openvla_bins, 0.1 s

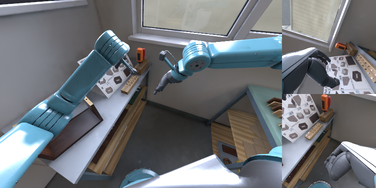R 72 -6 457, -55 74 38, 27 -28 92, 0, tips 21 44 80, 17 48 125, 6 43 74. L -106 -169 477, -37 21 90, -32 89 -34, 62, tips 15 -8 124, 21 -85 125, 4 -86 125. Base. Head -16 48. Camera 1332, 0 -67 -74

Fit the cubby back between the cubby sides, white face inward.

128 128 128 128 128 128 0 128 128 128 128 128 128 128 128 128 128 128 128 128 128 128 165 128 128 128 128 128 128 128 128 128 114 141 127 128 128
